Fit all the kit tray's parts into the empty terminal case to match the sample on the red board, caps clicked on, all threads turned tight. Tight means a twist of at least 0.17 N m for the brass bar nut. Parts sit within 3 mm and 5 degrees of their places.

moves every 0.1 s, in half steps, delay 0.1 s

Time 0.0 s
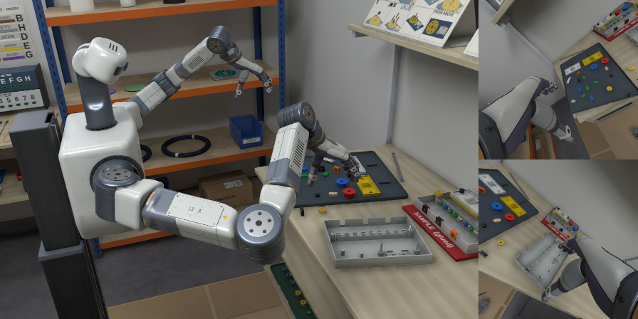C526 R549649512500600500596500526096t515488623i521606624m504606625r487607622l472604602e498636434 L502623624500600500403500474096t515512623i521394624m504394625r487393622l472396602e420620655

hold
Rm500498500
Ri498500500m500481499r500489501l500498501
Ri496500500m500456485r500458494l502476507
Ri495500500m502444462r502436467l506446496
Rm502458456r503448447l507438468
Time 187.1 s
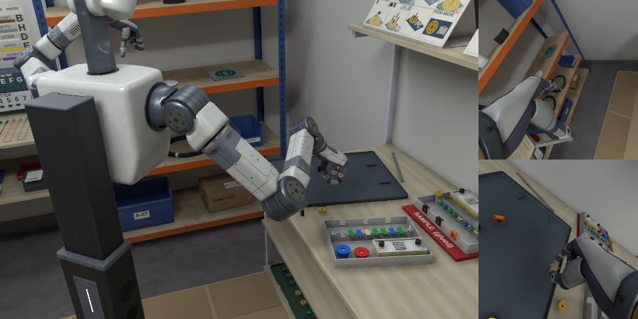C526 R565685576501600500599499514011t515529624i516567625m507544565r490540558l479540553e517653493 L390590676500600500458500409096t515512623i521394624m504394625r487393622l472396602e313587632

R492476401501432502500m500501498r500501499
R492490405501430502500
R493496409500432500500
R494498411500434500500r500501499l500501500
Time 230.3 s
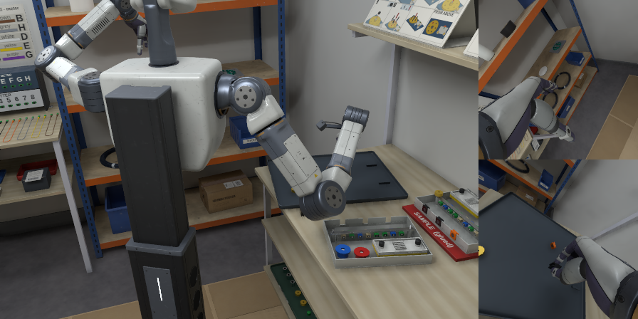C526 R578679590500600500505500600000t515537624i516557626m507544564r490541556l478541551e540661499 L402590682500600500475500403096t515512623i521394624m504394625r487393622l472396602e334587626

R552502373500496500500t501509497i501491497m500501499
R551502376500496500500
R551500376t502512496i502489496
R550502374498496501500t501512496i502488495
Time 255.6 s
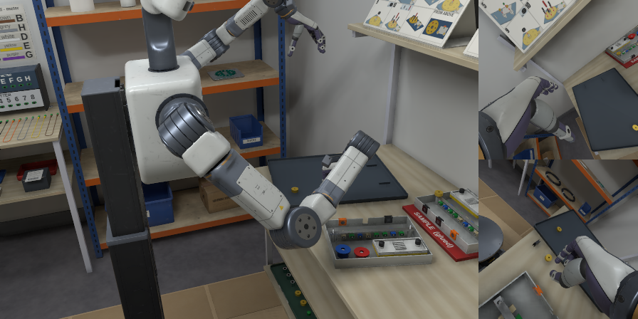C526 R556681546500600500459500591009t515530624i515564626m507544574r490540566l479539559e519657467 L549590631500600500403500477096t515512623i521394624m504394625r487393622l472396602e467588665

R464504518500560500500
R466504517500568500500
R470504515500570500500
R470504515500570500500e438540507
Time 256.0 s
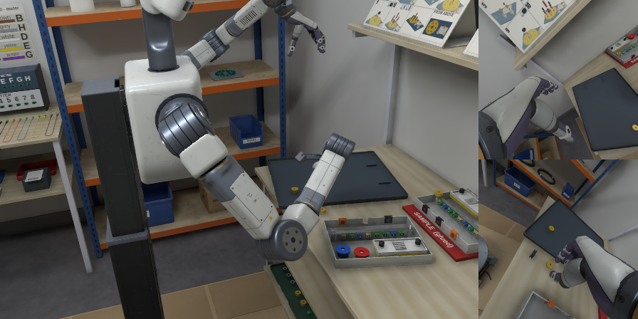C526 R549682550500600499496500600010t515529625i515564626m507544574r490540566l479539559e510664465 L549590631500600500403500477096t515512623i521394624m504394625r487393622l472396602e467588665

R471504515500572500500
R471504515499572498500
R472506512499572498500e450526521
R472510512499570498500e464518518
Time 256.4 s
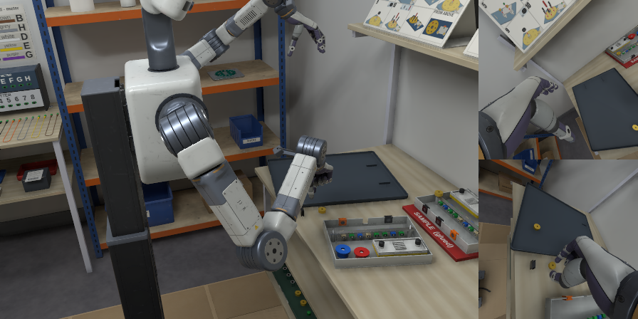C526 R543682553499600500543500590011t515529625i515564626m507544574r490540566l479539559e498671467 L548590631500600500403500477096t515512623i521394624m504394625r487393622l472396602e467587665

R475512513500572500500e486508513
R475514513500570500500e504500514
R479520511500570500500e512496517
R484528509499570498500e492504532
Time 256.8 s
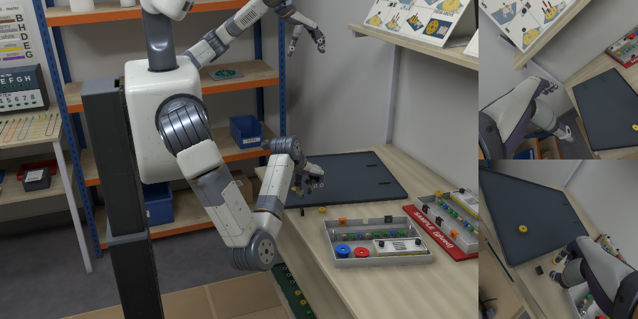C526 R538685555499600500580500560011t515529625i515564626m507544574r490540566l479539559e494673470 L548590631500600500403500477096t515512623i521394624m504394625r487393622l472396602e468588665

R492532506499564498500e473512542
R494534502500556500500e464514544
R498534501500540500500
R500532500498524501500
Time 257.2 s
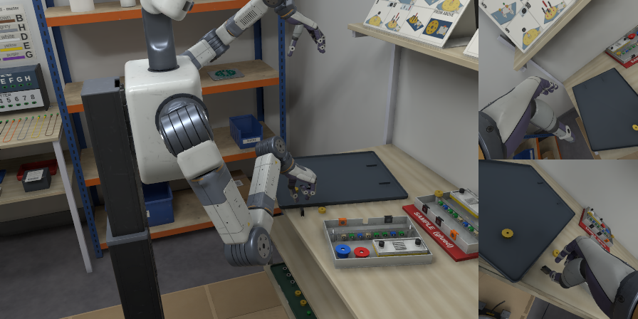C526 R536690556500600500598500521011t515529625i515565626m507544574r490540566l479539559e490675477 L548590631500600500403500477096t515512623i521394624m504394625r487393622l472396602e468588665

R500522500498510501500
hold
hold
hold
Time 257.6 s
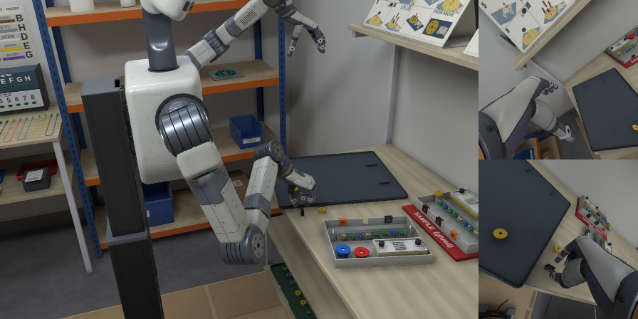C526 R536695556500600500600500510011t515529625i515565626m507544574r490540566l479539559e487676479 L549590631500600500403500477096t515512623i521394624m504394625r487393622l472396602e468587665

R500510500
R500520500
R500526500
R500522500
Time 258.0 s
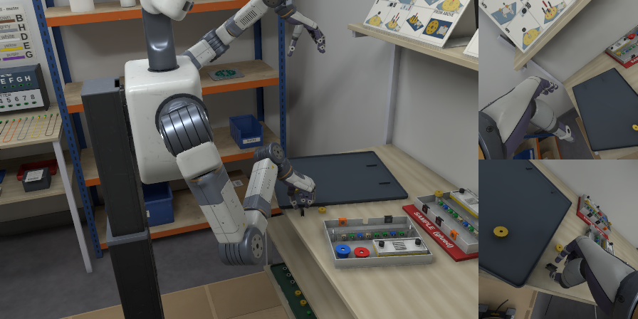C526 R535698556500600500599500510011t515529625i515565626m507544574r490540566l479539559e487676478 L549590631500600500403500477096t515512623i521394624m504394625r487393622l472396602e467588665

R500518500
R500512500
R500506500
R500502500
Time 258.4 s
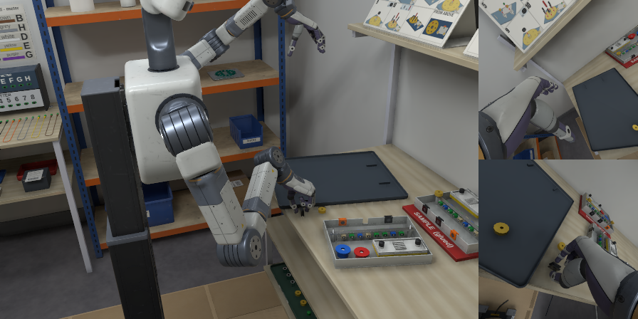C526 R535700556500600500599500510011t515529625i515565626m507544574r490540566l479539559e486676478 L549590631500600500403500477096t515512623i521394624m504394625r487393622l472396602e467588665

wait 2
Rt500506500i500494500
hold
Ri500494500
Rt500503500
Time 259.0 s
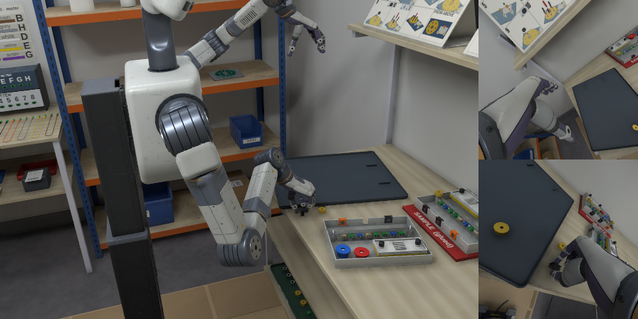C526 R535700556500600500599500510003t515534625i516560626m507544574r490540566l479539559e486676478 L549590631500600500403500477096t515512623i521394624m504394625r487393622l472396602e467588665

Rt501505498i501494498
Rt501510497i502489496m500500497r500500497l500500498
Rt502515495i503485494l501500497
Rt501514495i502486495m500500497r500500497
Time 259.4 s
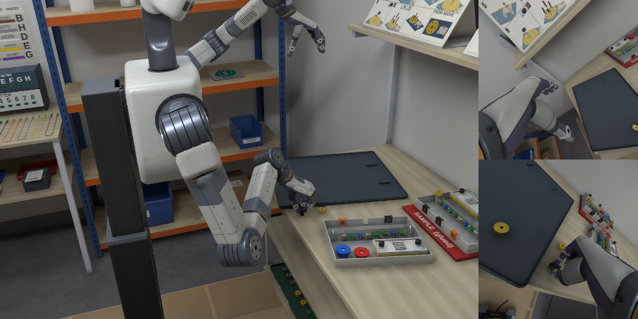C526 R535700556500600500599500510000t515536624i516557625m507544573r490540565l478539559e486676478 L549590631500600500403500477096t515512623i521394624m504394625r487393622l472396602e467588665

R500488500m500500497r500500497l501501497
R500468500502498499500m500500497r500500497
R504442498502488499500t501513496m500500497l500500498
R509422496500472500500m500500497r500500497l500500498e544484492
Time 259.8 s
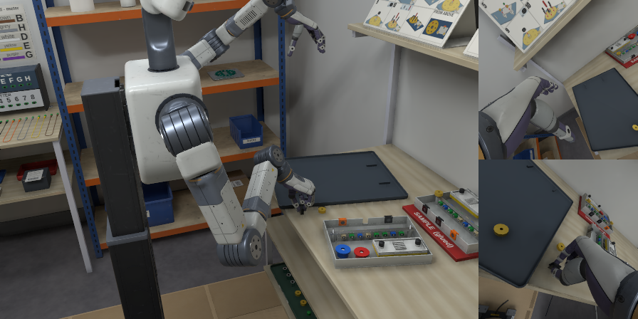C526 R535698556500600500599500510000t515537624i516556625m507544569r490540561l479540555e486676478 L549590631500600500403500477096t515512623i521394624m504394625r487393622l472396602e467588665

R529418487498454501500
R555434476498442501500m500500497r500501497l500501498
R573458468500436500500
R580476463500434500500m500500497l500501498
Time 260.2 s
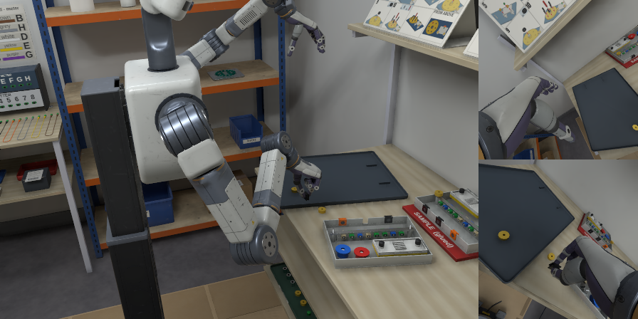C526 R541684554500600500593500537000t515537624i516556625m507544566r490540558l479540553e497672473 L548590631500600500403500477096t515512623i521394624m504394625r487393622l472396602e467587665

R580488463500432500500
R580494463501434502500t502513495m500501498r499501499l500501499
R578498464503434501500
R580502463503434501500
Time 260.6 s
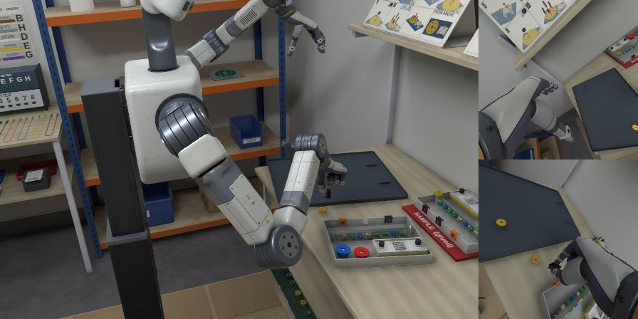C526 R556680547500600499568501574000t515537624i516556625m507545563r490541557l478541551e509663460 L548590631500600500403500477096t515512623i521394624m504394625r487393622l472396602e467587665

R582506462500434500500t502513496r500502499
R588508462500434500500
R581520465503440501500
R568538471503448501500
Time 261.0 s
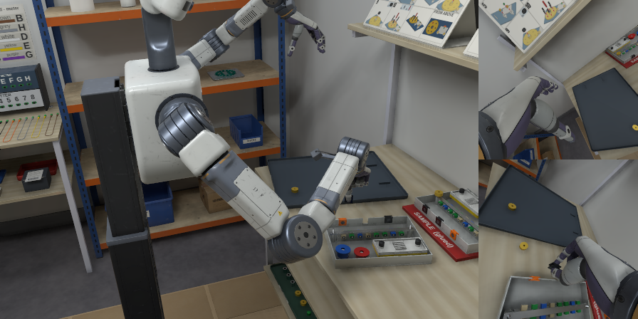C526 R574681539501600499524501597000t515536624i516556625m507545563r490543556l478542551e521651454 L549590631500600500403500477096t515512623i521394624m504394625r487393622l472396602e467587665

R544550481502460499500
R520548491499476498500
R505536496499488498500
hold
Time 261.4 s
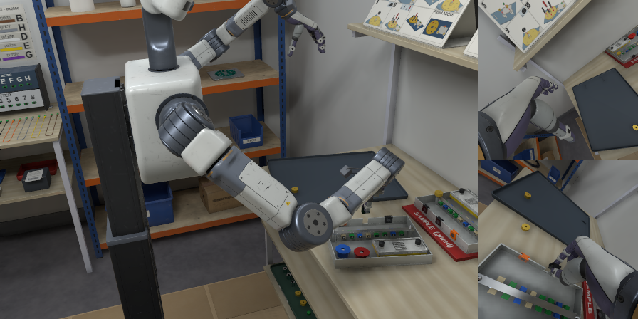C526 R582689536500600500501500600000t515536624i516556625m507545563r490543556l478542551e524649458 L549590631500600500403500477096t515512623i521394624m504394625r487393622l472396602e467587665

hold
hold
R500502500
hold
